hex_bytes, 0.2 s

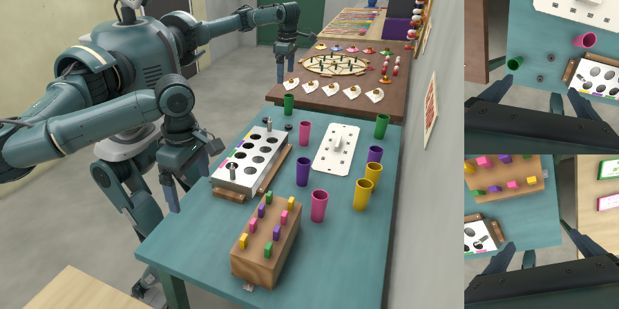R -109 424 501, 0 100 0, -42 0 -91, 110. L 174 417 1112, 0 100 0, -43 0 -90, 110. Base. Camera 627, -3 57 82, 100 5 0

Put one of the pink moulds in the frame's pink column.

8008008008008008000008008008008008008000009E293F7EC
